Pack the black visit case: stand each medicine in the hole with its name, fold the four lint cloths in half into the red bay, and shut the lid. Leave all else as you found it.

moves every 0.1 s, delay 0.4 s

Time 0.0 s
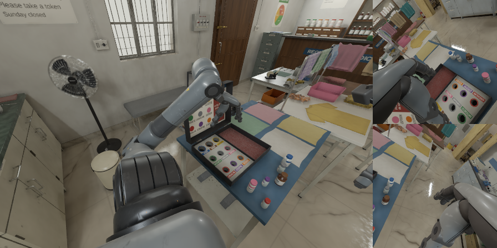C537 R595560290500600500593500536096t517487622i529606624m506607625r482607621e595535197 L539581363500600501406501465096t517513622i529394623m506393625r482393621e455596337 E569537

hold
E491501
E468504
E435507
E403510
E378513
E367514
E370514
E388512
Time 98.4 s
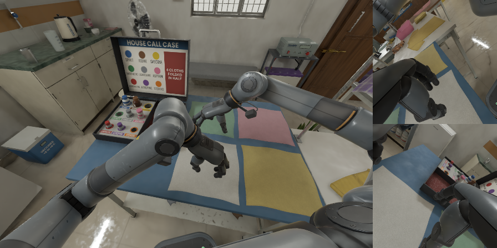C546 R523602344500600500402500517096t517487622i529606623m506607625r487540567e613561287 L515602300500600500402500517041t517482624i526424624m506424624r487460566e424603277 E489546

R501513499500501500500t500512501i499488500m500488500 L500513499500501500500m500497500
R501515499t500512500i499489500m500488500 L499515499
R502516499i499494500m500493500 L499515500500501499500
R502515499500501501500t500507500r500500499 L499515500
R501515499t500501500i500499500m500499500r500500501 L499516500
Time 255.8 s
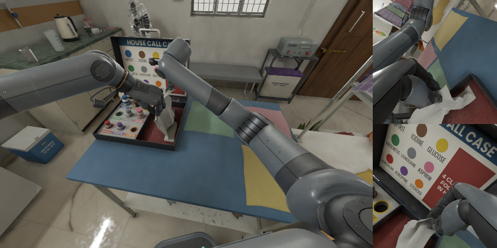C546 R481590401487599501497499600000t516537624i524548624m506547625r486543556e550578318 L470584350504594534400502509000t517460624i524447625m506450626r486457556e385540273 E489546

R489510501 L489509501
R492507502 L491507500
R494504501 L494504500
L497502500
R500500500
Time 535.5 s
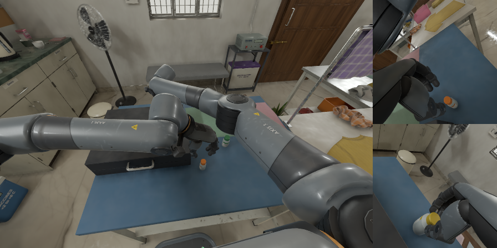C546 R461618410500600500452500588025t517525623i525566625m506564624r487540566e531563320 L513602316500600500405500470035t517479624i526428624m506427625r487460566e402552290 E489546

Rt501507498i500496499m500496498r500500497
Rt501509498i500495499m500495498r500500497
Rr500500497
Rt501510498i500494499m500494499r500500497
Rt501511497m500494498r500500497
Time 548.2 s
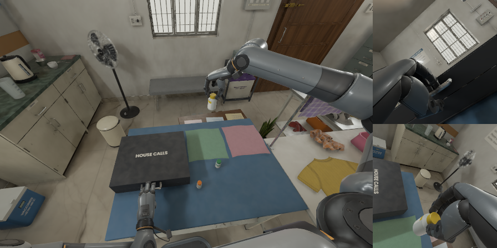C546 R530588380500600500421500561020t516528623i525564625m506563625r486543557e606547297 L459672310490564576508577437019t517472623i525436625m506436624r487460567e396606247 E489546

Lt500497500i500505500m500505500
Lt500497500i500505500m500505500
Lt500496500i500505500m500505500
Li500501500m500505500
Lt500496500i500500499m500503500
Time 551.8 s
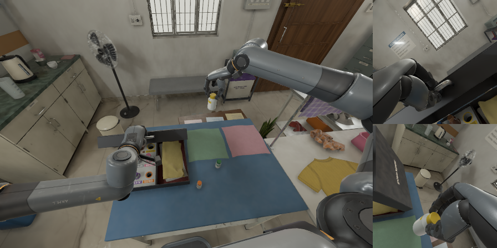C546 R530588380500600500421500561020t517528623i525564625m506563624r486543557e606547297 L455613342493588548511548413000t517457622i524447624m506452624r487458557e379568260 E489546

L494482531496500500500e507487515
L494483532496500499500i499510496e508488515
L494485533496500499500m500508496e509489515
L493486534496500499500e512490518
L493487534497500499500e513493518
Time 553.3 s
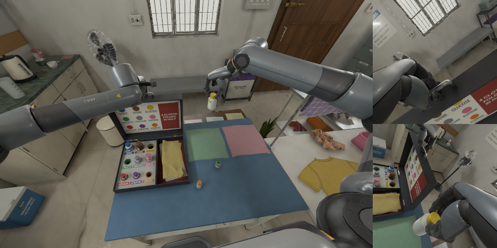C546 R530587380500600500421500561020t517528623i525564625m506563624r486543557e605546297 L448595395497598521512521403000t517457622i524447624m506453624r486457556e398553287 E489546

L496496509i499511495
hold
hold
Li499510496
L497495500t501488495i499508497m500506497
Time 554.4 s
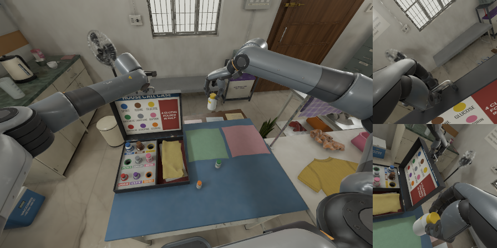C546 R530588380500600500421500561020t518528623i525564625m506563624r486543557e605547297 L446598411498599514513514402000t517459623i524447624m506452624r486457556e413554296 E489546

Lt499513500i501488500m500486500r500501505
Lt499520500i501484501m500480499r500501505
Lt500515501i501487501m500481500r500501505
Lt500507500m500490500r500501505
Lt500501500r500501504
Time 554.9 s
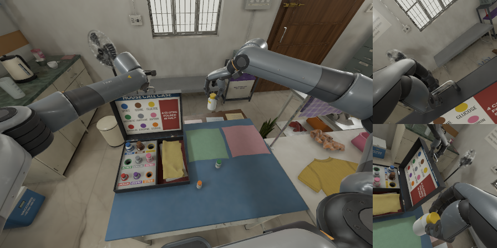C546 R530588380500600500421500561020t518528623i525564625m506563624r486543557e606547297 L445597411498599514513515402004t517464623i525442624m506445624r487458557e413554296 E489546

Lr500501503
hold
Rt501515496i500492497m500494498
hold
hold
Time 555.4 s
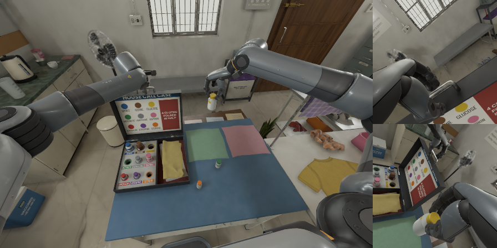C546 R530588380500600500421500561020t518528623i525564625m506563624r486543557e606547297 L445597411498599514513514402037t517480623i526427625m506426624r487460566e413554296 E489546

L500488499
L501475497
L503467491499501500500
L507468483498503500500
L512482474497507500500e482487490
L516499467495511501500e480492488
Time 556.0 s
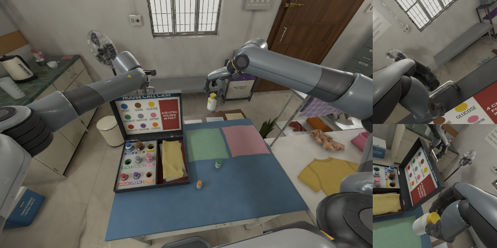C546 R530588380500600500421500561020t517528623i525564624m506563624r486543557e606547297 L445595411498599514513514402037t517480623i526427625m506426624r487460566e413553296 E489546

L519509463494513500500
L520512461494513500500
L521512460494513500500
L522514460494513500500
L522516464495513500500e489501491
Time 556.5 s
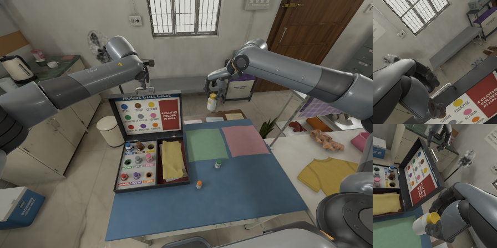C546 R530588380500600500421500561020t517528623i525564624m506563624r486543557e606547297 L451584400499599511503511401037t517480623i526427625m506426624r487460566e405547292 E489546

L522521468497513500500
L523525471498513499500
L523529472498513499500
L524531473499514500500
L525531473500514500500
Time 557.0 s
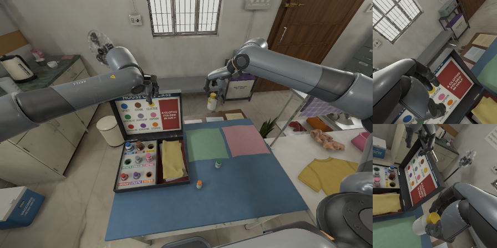C546 R530587380500600500421500561020t517528623i525564624m506563624r486543557e606547297 L462591379500600501478501402037t517480623i526427625m506426624r487460566e396547286 E489546

L524530473500514499500
L524529473500514499500
L524530473500514500500
L524530473500514500500e504513501
L524530473499514499500e505511502
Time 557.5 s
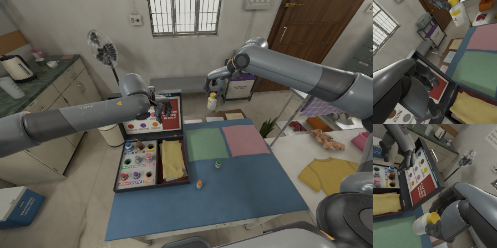C546 R530587380500600500421500561020t517528623i525564624m506563624r486543557e606546297 L475606363499600500454500411037t517480623i526427625m506426624r487460566e394555283 E489546

L524529473499514499500
L524529472500514500500
L524530473500514500500
L524530473500514499500
L524529473500513499500
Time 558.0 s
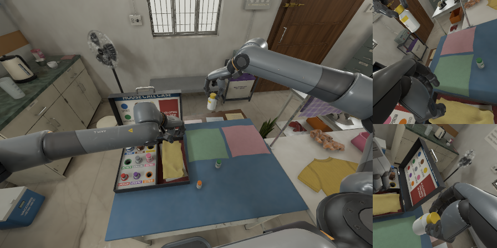C546 R530587380500600500421500561020t517528623i525564624m506563624r486543557e606547297 L489624349500600500432500427037t517480623i526427625m506426624r487460566e395563284 E489546

L523529474500513500500
L522529475500514500500
L520528478500512500500
L518530482500509499500
L516535485500507499500e516518501
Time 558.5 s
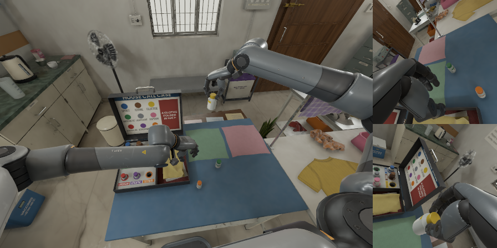C546 R530587380500600500421500561020t517528623i525564624m506563624r486543557e606547297 L502640334500600500415500448037t517480623i526427625m506426624r487460566e401572285 E489546

L515538487500505500500
L511530490500504500500
L507519494
L503510497
hold
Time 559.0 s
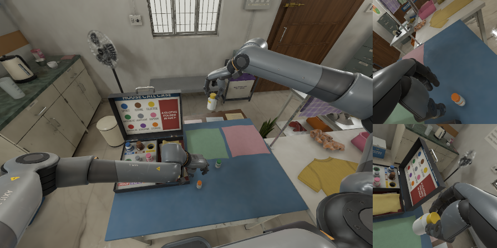C546 R530587380500600500421500561020t517528623i525564624m506563624r486543557e606547297 L513658322500600500406500466037t517480623i526427625m506426624r487460566e409582287 E489546

hold
hold
L500504501
L499509501
L499513501
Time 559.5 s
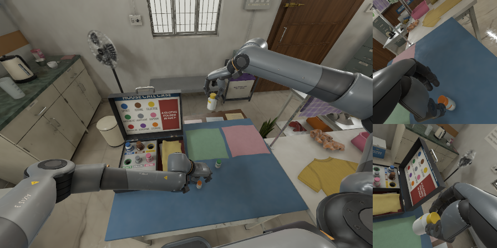C546 R530587380500600500421500561020t517528623i525564624m506563624r486543557e606547297 L516668319500600500405500470037t517480623i526427625m506426624r487460566e414587286 E489546

L499515501
L499513500
L499509500
hold
hold
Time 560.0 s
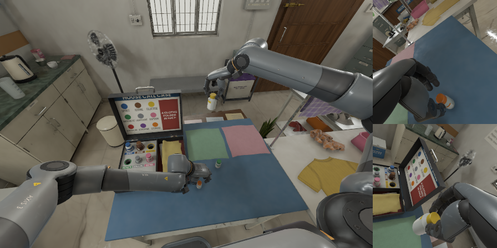C546 R530587380500600500421500561020t517528623i525564624m506563624r486543557e606547297 L516671320500600500405500470037t517480623i526427625m506426624r487460566e415589285 E489546

L500500500
hold
Lt500498501i500504500m500502501
Lt500496501i499506500m500504501
Lt500496500m500505500
Lt500495500i499506500m500506500
Lt500495500i499506500m500506500
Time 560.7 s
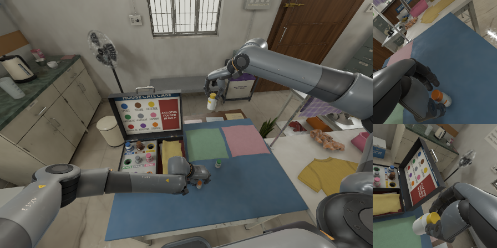C546 R530587380500600500421500561020t517528623i525564624m506563624r486543557e606547297 L516676320500600500405500470037t517480623i526427625m506426624r487460566e416591284 E489546

Lt500495500i499506500m500505500
Lt500495500i499506500m500506500
Lt500495500i499506500m500506500
Lt500500499i500501500m500506500
Lt500500499i500501499m500506499
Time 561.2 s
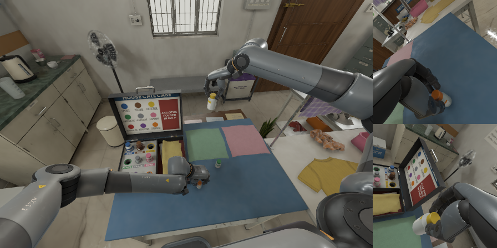C546 R530587380500600500421500561020t517528623i525564624m506563624r486543557e606547297 L516676320500600500405500470024t517474624i525435625m506433625r487460566e416591284 E489546

Lm500506500
Lt501498500i500503499m500501500
Lt501492499i500505499m500501499
Lt501487497i499507498m500503497r500500497
Lt501487496m500504497
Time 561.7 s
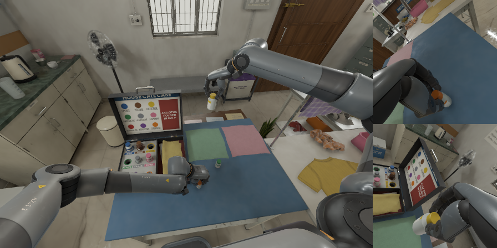C546 R530587380500600500421500561020t517528623i525564624m506563624r486543557e606547297 L516676320500600500405500470016t516473624i525439625m506441625r487460566e416591285 E489546

Lt501490497m500504498r500500497
Lt501491498r500500497
Lr500500497
Lm500503499r500500497
L500498500
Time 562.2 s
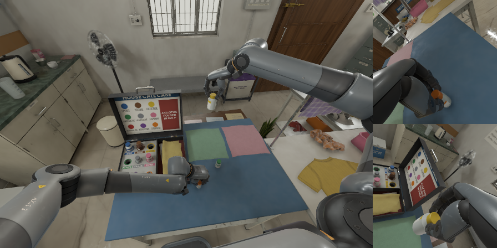C546 R530587380500600500421500561020t517528623i525564624m506563624r486543557e606547297 L516676320500600500405500470013t516471623i525440625m506443624r487460564e416591284 E489546

L500488500r500499497
L499477500
L499467499500501500500
L497461500500500500500t502490498r500499499
L488466502500497500500e483479502
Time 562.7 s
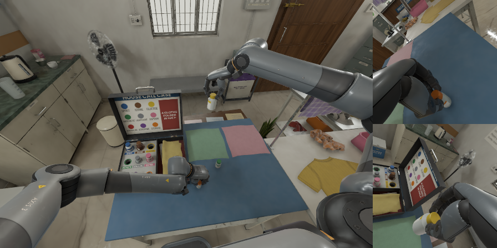C546 R530587380500600500421500561020t517528623i525564624m506563624r486543557e606547297 L516675320500600500405500470014t516471623i525440625m506443624r487460560e416591285 E489546

L478476504500494500500t502488497i499507498m500504498r500499499
L468487506500490500500t502487497i499508498m500505498r500499499
L460496507499488500500t502486496
L457500507499487500500
L458500508500487500500i499509497
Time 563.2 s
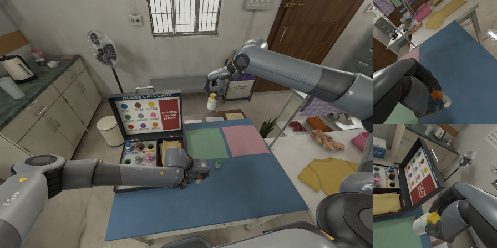C546 R530588380500600500421500561020t517528623i525564624m506563624r486543557e606547297 L513659320500600500405500468014t516471624i525440625m506442624r487458557e409582286 E489546

L458501508500487501500
L458500508500487501500
L458500507500487500500
L457501508500487500500t502489497i499508497
L457501508500488500500t502491498i499507498m500503499e483490479
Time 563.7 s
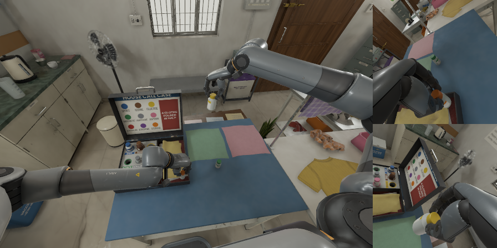C546 R530588380500600500421500561020t517528623i525564624m506563624r486543557e606547297 L492655325500600500415500448013t516470623i525440625m506442624r486457556e394580275 E489546

L458500508500488500500e485489481
L459500508500487501500e487492480
L462502507500487501500e490495482
L469511505500490500500
L477520504500494500500
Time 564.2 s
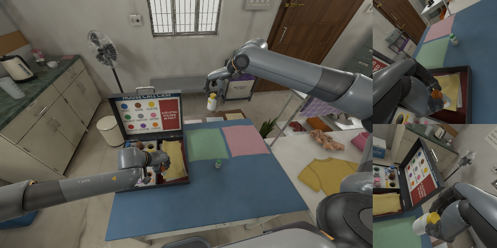C546 R530588380500600500421500561020t517528623i525564624m506563624r486543557e606547297 L468655329500600500430500429013t516471623i525440625m506443624r486457556e383577262 E489546

L487522502
L496518501
L501510500
Rt500515496i500493498m500493497
L500499500
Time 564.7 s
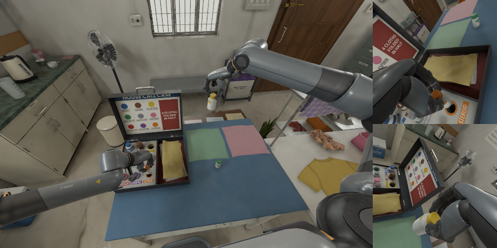C546 R530588380500600500421500561020t517528623i525564624m506563624r486543557e606547297 L450660333500600500446500416013t516471624i525440625m506442625r486457556e378576254 E489546

hold
L500500500
L500502500
L500505500500499500500
L501508500
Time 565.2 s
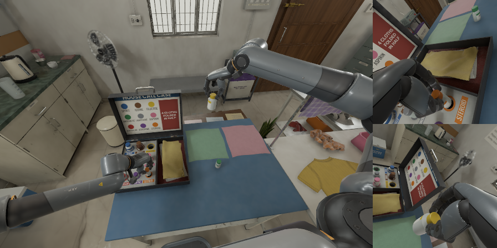C546 R530588380500600500421500561020t516528623i525564624m506563624r486543557e606547297 L449665333500600500446500416013t516471624i525440625m506443625r486457556e379579254 E489546

L501509500
Rt503515496 L500509500
L500510500
L500510500
L499509500
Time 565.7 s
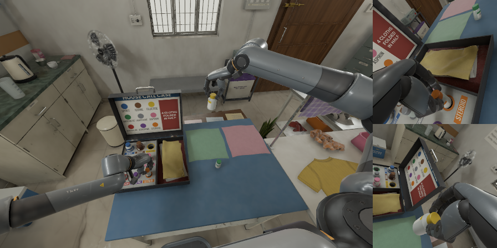C546 R530588380500600500421500561020t516528623i525564624m506563624r486543557e606547297 L449667333500600500446500416013t516471624i525440625m506443625r486457556e380580254 E489546

L500507500
L500505500
hold
hold
Lt501492498i500505498
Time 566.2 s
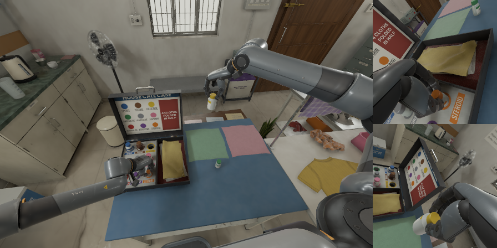C546 R530588380500600500421500561020t517528623i525564624m506563624r486543557e606547297 L449673333500600500446500416013t516471624i525440625m506443625r486457556e382584254 E489546

Lt500497499i500502499m500501499
Lt500501500i500499500m500499500
Lt500501500i500499500m500498500
Lt500502500i500498500m500498500
Lt500502500i500497500m500497500
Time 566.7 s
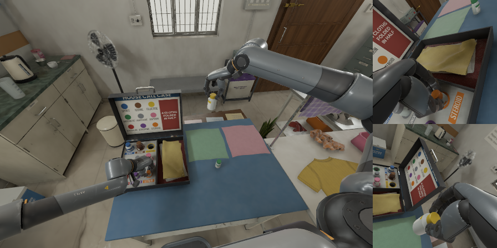C546 R530588380500600500421500561020t517528623i525564624m506563624r486543557e606547297 L449674333500600500446500416013t516471624i525440625m506443625r486457556e382585254 E489546

Lt501505500i501493500m500493500r500501502
Lt501507500i501490500m500489500r500501505
Lt500504500i501493499r500503506
Lt500501500r500502506
Lt500498500r500501505
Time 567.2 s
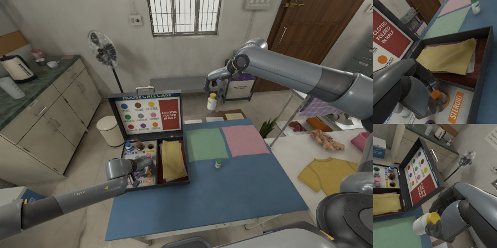C546 R530588380500600500421500561020t517528623i525564624m506563624r486543557e606547297 L449674333500600500446500416019t516474624i525438625m506440624r486457556e382585254 E489546

Lr500500504
hold
hold
R493508499 L500492499i500501500
R486518498500501500500 L500483499
